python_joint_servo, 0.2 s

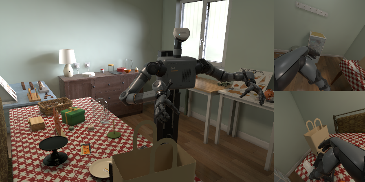R joints 11 46 -15 122 6 -68 116, 633 -284 309, 69 43 -58, 53 -85 0, 84, tips 17 -4 124, 28 96 125, 6 97 124, -17 97 121. L joints -31 62 27 137 69 -43 67, 486 334 309, 33 -71 -63, -90 -43 1, 96, tips 17 13 122, 29 -106 123, 6 -107 125, -18 -107 121. Torso joints 666. Base. Camera 1552 -704 715, -93 24 -27, 24 97 1
right.servo_j([0.199, 0.797, -0.259, 2.121, 0.100, -1.184, 2.025])
right.gripper.move(0.084)
right.move_thumb(0.017, -0.004, 0.124)
right.move_index(0.028, 0.096, 0.125)
right.move_middle(0.006, 0.097, 0.124)
right.move_ring(-0.017, 0.097, 0.121)
left.servo_j([-0.537, 1.081, 0.474, 2.388, 1.210, -0.758, 1.170])
left.gripper.move(0.096)
left.move_thumb(0.017, 0.013, 0.122)
left.move_index(0.029, -0.106, 0.123)
left.move_middle(0.006, -0.107, 0.125)
left.move_ring(-0.018, -0.107, 0.121)
torso.move(0.666)
base.move(0.000, 0.000, 0.000)

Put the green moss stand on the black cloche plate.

right.servo_j([0.201, 0.797, -0.259, 2.114, 0.103, -1.179, 2.024])
right.move_thumb(0.017, -0.003, 0.124)
left.servo_j([-0.529, 1.087, 0.465, 2.383, 1.205, -0.757, 1.175])
base.move(-0.038, -0.001, 0.059)
